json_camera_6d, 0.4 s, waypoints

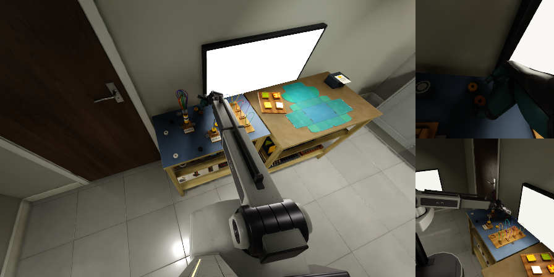R -50 -230 1126, -44 52 73, 2 -81 59, 30, tips 15 14 122, 15 81 123, 6 37 87, -9 32 78, -18 32 70. Base. Camera 892, 0 -55 -84
{"arm": {"position": [-0.050, -0.230, 1.126], "rotation": [-0.900, -0.275, -0.340, 0.023, -0.806, 0.591], "gripper": 0.030, "thumb": [0.015, 0.014, 0.122], "index": [0.015, 0.081, 0.123], "middle": [0.006, 0.037, 0.087], "ring": [-0.009, 0.032, 0.078], "little": [-0.018, 0.032, 0.070]}, "base": [0.000, 0.000, 0.000]}

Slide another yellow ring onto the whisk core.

{"arm": {"position": [-0.085, -0.238, 1.178], "rotation": [-0.849, -0.454, -0.272, 0.258, -0.803, 0.537], "gripper": 0.030, "thumb": [0.015, 0.013, 0.122], "index": [0.014, 0.081, 0.123], "middle": [0.006, 0.036, 0.086], "ring": [-0.009, 0.032, 0.078], "little": [-0.018, 0.032, 0.071]}, "base": [0.000, 0.000, 0.000]}
